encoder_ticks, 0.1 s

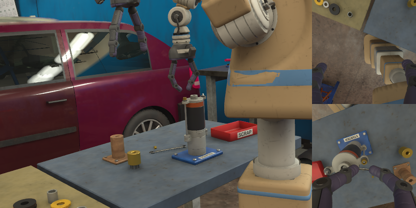R joints 124 21 -111 118 -68 23 140, 331 -169 263, 0 0 -100, 70 72 0, 16, tips 0 -17 146, 0 16 146. L joints 159 28 -122 115 -71 55 -102, 301 240 426, 0 0 -100, 0 -100 0, 126, tips 0 75 146, 0 -74 147. Torso joints 560. Base. Camera -158 1050 470, 43 -88 -19, -90 -43 -7
3458,2287,788,3391,1270,2314,3642,16,0,-17,146,0,16,146,3855,2371,656,3355,1236,2668,889,126,0,75,146,0,-74,147,560,0,0,2048

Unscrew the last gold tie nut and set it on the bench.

3452,2285,779,3392,1279,2305,3668,17,0,-17,145,0,17,146,3856,2370,655,3353,1235,2669,887,126,0,75,146,0,-74,147,560,0,0,2048
